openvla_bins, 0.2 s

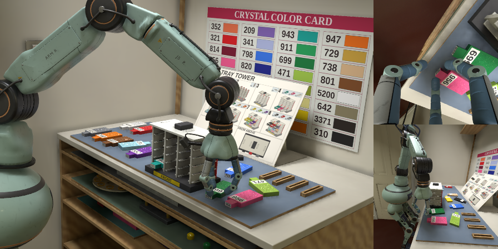R 78 164 1196, -4 96 27, 67 -18 72, 37, tips 0 -26 147, 23 13 147, -23 13 147. Base. Camera 527, 5 -96 -26

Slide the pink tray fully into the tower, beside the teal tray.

144 134 126 126 145 134 67 128 128 128 128 128 128 128 128 128 128 128 128
